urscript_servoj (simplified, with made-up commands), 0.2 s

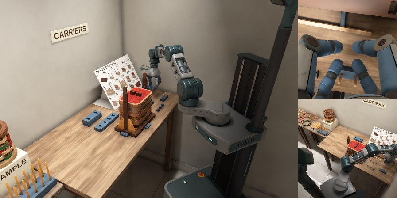R joints 41 57 53 61 -12 70 96, 153 -594 880, 8 7 -99, -100 5 -8, 29, tips 0 -24 157, 24 0 157, 0 24 157, -24 0 157. Torso joints 584. Base. Camera 899 775 1646, -41 -77 -49, -89 45 2
servoj([0.7128, 0.9940, 0.9271, 1.0636, -0.2086, 1.2228, 1.6730])
rq_move(208)
set_thumb([0.000, -0.024, 0.157])
set_index([0.024, 0.000, 0.157])
set_middle([0.000, 0.024, 0.157])
set_ring([-0.024, 0.000, 0.157])
set_torso([0.584])
set_base([0.000, 0.000, 0.0000])

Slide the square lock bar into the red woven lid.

servoj([0.8468, 0.8540, 1.0358, 0.9428, -0.2683, 1.2285, 1.8663])
rq_move(207)
set_middle([0.000, 0.025, 0.157])
set_ring([-0.025, 0.000, 0.157])
